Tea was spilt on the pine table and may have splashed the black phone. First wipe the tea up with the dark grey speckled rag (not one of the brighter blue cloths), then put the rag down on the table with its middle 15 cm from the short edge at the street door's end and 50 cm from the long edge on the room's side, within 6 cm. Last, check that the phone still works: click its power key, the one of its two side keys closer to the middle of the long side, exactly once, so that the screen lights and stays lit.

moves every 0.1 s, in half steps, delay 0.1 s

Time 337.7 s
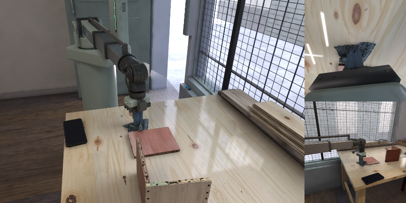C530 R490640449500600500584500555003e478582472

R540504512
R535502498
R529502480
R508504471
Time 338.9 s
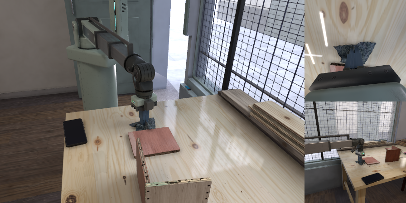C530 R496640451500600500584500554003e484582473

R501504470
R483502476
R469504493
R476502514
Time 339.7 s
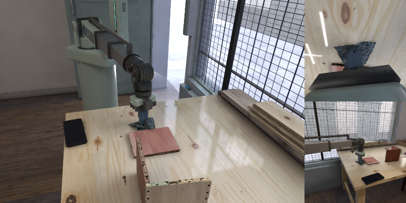C530 R495640452500600500584500554003e483582473

R540504520
R528504513
R515504507
hold
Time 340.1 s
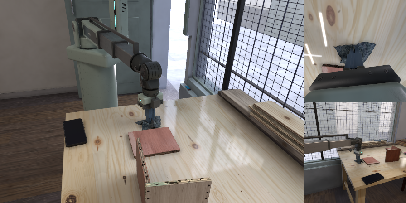C530 R502640455500600500584501554003e490582477

hold
R506484502
R513464506
R527440512500502500500
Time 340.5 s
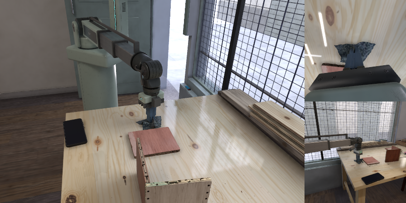C530 R503637455500600500584500555003e490581477

R543428517500504500500
R567436526
R587460533500502500500
R597482536500504500500
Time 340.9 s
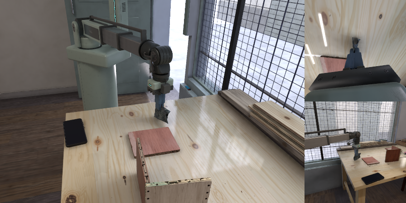C530 R514625460500600500585500553003e498570480

R597500536
R583526532501502498500
R568546525501502498500
R546554517
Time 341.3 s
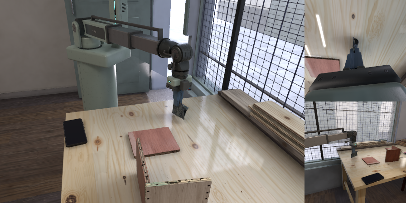C530 R532627467500600500586500551003e516569486

R528548510500502500500
R512542505
R503530503
R502516501
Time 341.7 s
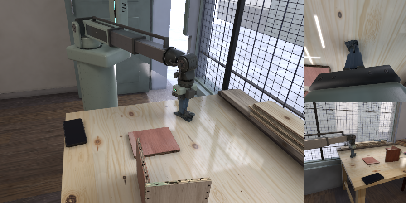C530 R538637469500600500587500550003e522579488

hold
hold
hold
R498500499500500500522
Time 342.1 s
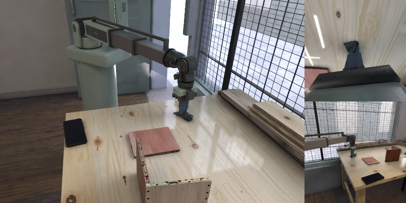C530 R538638469500600500587500550003e522580489

hold
R500500500
hold
hold
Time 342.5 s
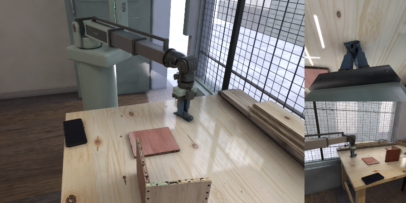C530 R538638469500600500587500550023e522580488

hold
hold
hold
R500482500500500500532
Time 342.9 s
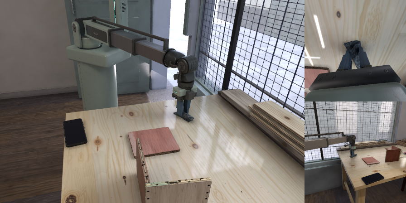C530 R538638469500600500587500550025e522580488

R500460500500500500539
R497438500500502500500
R491428498500504500540
R471436492500504500536
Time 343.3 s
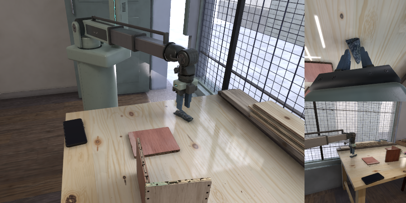C530 R538628469500600500587500549036e522574488

R446458484500502500530
R418482477500502500500
R401494473500504500515
R392498471
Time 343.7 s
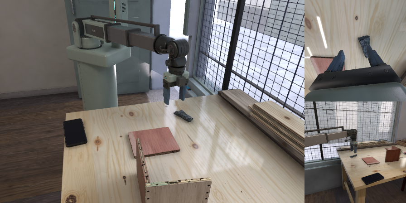C530 R524621465500600500588500547072e512565486

R392500471500502500503
R393500469500504500500
R393500469499504502503
R390500470499504502500
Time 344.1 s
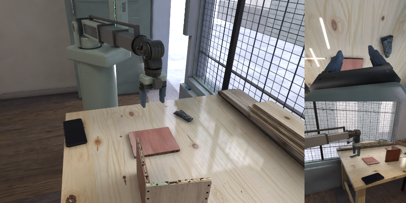C530 R501621459501600500589499545080e491565481

R390500470500504500503
R393500469
R390500470499502502500
R389500468499504502500
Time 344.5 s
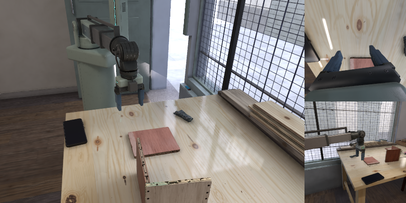C530 R478621452501600500590499543083e471565476

R393500469500504500506
R393500469502504501500
R392500471
R392500471499502502500
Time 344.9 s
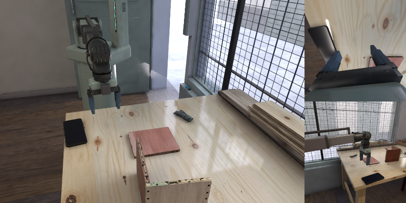C530 R455621445500600500591499541089e450565470

R393504469499504502505
R399514472500504500500
R414528476500504500500
R437538482
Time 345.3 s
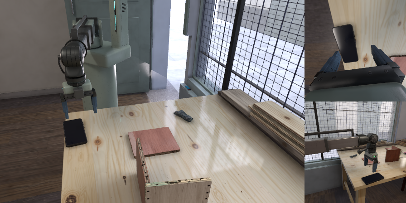C530 R432623439501600500592499538094e430566464

R465542489
R484530494
R494512498
hold
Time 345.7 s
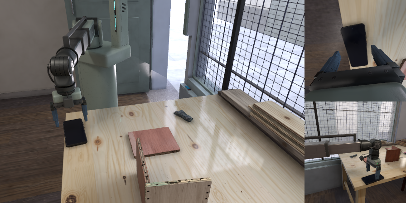C530 R426630437500600500593500538094e422573461

R500500500500502500500
hold
hold
R503518503
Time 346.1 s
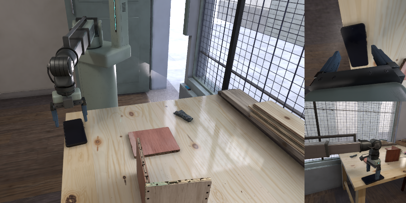C530 R425630437500600500593500537094e422573461

R506534505
R506536505500502500500
R503530503
R502526501
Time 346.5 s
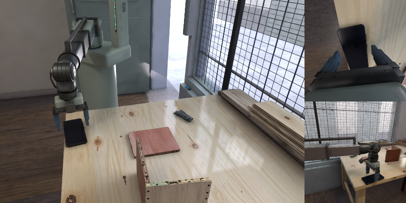C530 R426636437500600500593500536094e423578462

R500522500
R500514500
hold
hold
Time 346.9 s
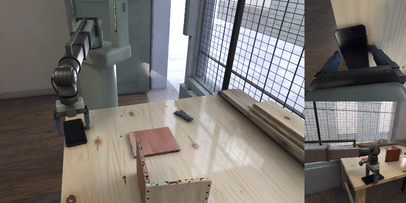C530 R427640437500600500593500536094e423582462

R500498500500500500478
hold
hold
hold
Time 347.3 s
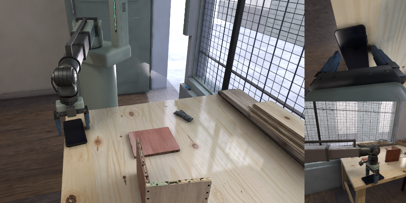C530 R427640437500600500593500536094e423582462

hold
hold
hold
hold
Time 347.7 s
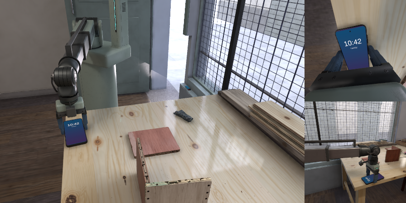C530 R427640437500600500593500536077e423582462

R500500500500500500517
hold
hold
hold
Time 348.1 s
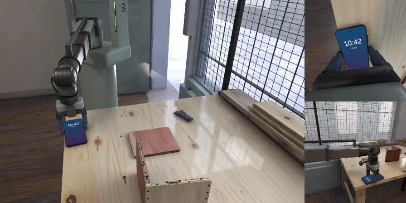C530 R427640437500600500593500536081e423582462

hold
hold
hold
hold
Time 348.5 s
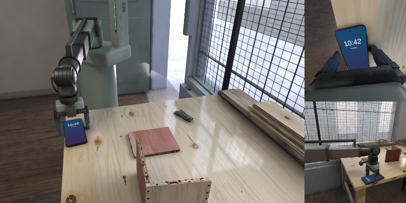C530 R427640437500600500593500536094e423582462

R500484500
R500462500
R500438500
R500422500
